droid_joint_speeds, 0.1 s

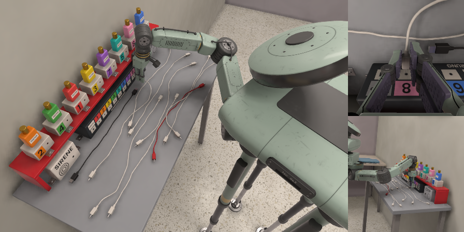R joints 44 100 -71 100 98 -99 35, 739 75 50, 14 7 -99, -41 91 0, 13. Torso joints 601. Base. Camera -11 538 894, 45 -40 -80, -67 -74 0

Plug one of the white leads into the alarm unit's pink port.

[-0.02, 0.00, -0.01, -0.06, -0.02, 0.00, -0.04, 1.00, 0.000, 0.000, 0.000, 0.00]
